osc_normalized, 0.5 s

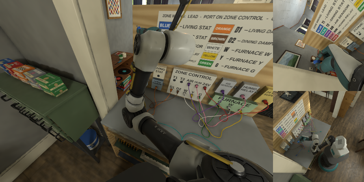R 482 -247 1415, 92 39 9, 40 -90 -20, 0, tips 11 35 124, 19 56 125, 6 45 63, -10 43 56, -22 42 50. Base. Head -25 39. Camera 83 -39 1474, 69 -32 -65, -42 -91 1

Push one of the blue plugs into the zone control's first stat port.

[-0.181, -0.340, -0.383, -0.039, 0.259, -0.500, 0.99, 0.012, -0.001, -0.001, 0.000, 0.000, 0.000, 0.000, 0.000, 0.000, 0.000, 0.000, 0.000, 0.000, 0.000, 0.000, 0.000, 0.000, 0.000, 0.000, 0.000]
